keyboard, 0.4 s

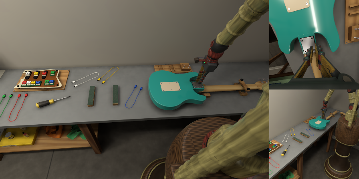R 459 732 667, 0 100 -1, 9 1 100, 7. Base. Camera 832, 2 78 62, 100 -3 0

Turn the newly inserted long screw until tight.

> d3 w5 e50 x7
